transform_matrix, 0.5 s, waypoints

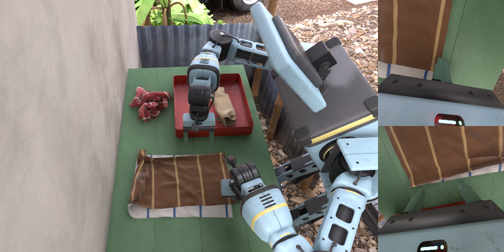R 503 -8 77, 1 17 -99, 100 -2 1, 81. L 392 189 16, 0 -26 -96, -100 1 0, 0. Base. Camera 583 736 974, -4 -68 -73, -100 6 0
right matrix: 0.014 1.000 0.012 0.503 0.985 -0.016 0.169 -0.008 0.170 0.010 -0.985 0.077; gripper: 0.081
left matrix: -0.011 -1.000 0.000 0.392 -0.964 0.010 -0.265 0.189 0.265 -0.003 -0.964 0.016; gripper: 0.000
base: 0.000 0.000 0.000

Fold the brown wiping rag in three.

right matrix: 0.046 0.999 0.011 0.547 0.999 -0.046 0.021 -0.019 0.022 0.010 -1.000 0.039; gripper: 0.078
left matrix: -0.010 -1.000 -0.002 0.392 -0.964 0.011 -0.264 0.190 0.264 -0.001 -0.965 0.015
